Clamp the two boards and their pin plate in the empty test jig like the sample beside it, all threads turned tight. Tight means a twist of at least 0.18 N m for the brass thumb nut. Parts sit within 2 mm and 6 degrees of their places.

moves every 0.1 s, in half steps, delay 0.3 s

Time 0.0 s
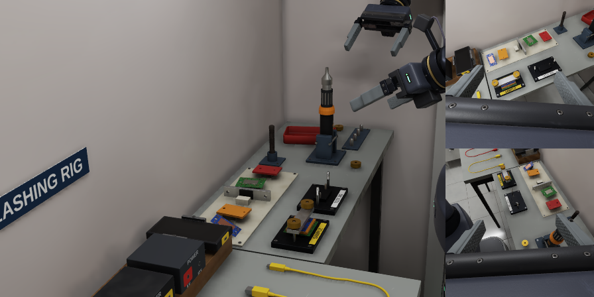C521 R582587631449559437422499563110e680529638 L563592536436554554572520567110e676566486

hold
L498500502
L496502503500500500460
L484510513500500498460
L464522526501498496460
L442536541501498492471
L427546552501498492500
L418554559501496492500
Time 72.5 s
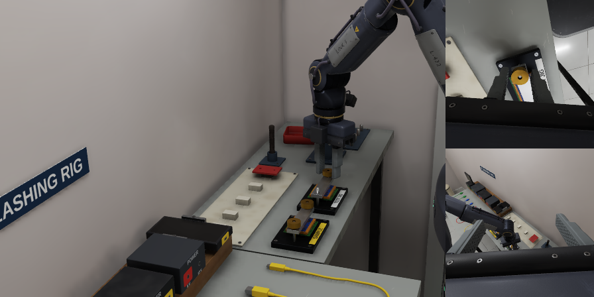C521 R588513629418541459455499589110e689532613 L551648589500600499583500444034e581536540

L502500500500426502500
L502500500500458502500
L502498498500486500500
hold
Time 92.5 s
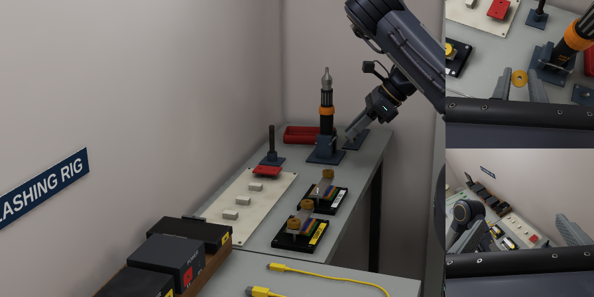C521 R588513629418541459455499589110e689532613 L566637617432573500500500600025e568551561

L446508385498450500500
L446508385498450500500
L449508395500454500500
L458510409500462500500e491500445
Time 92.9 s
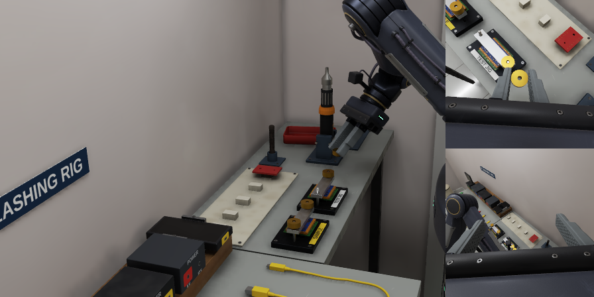C521 R588513629418541459455499589110e689532613 L553638591439573470456500590025e565549548

L472510440500474500500
L485512466500486500500
L496508486500494500500
L501504496
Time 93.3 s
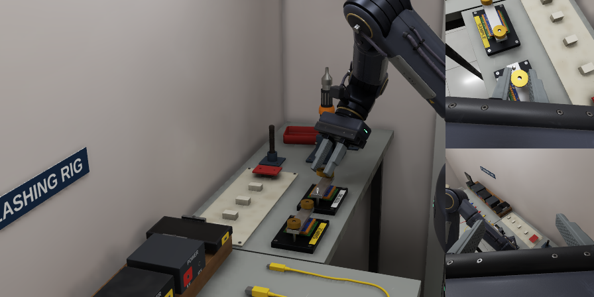C521 R588513629418541459455499589110e689532613 L543640569451573452430500572025e564549537

hold
hold
L500500500
L500504500
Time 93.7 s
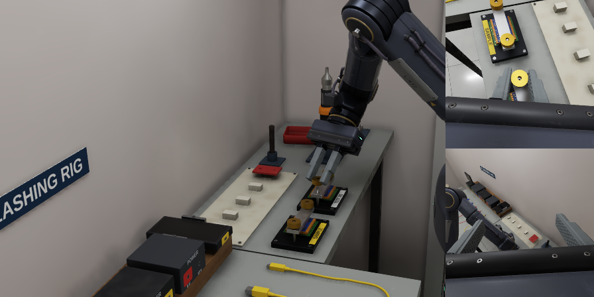C521 R588513629418541459455499589110e689532613 L541642567454573450427500568025e563549536

L502506500
L502508500
L502508500
L502508498
L502508498
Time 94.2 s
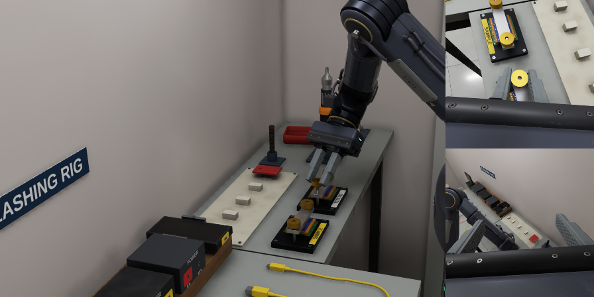C521 R588513629418541459455499589110e689532613 L541643567454573450427501568025e562550537

L502508500
L502508500
hold
L502498500
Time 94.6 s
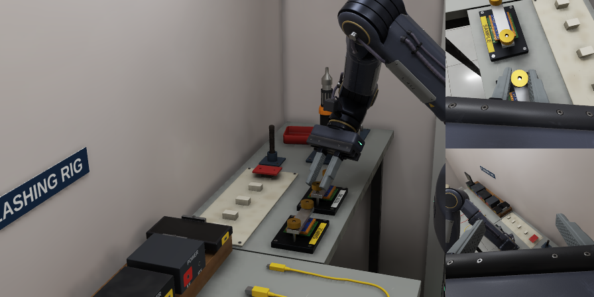C521 R588513629418541459455499589110e689532613 L541645567453573450427500569025e561551538

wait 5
L502498500500500500513
hold
hold
hold
hold
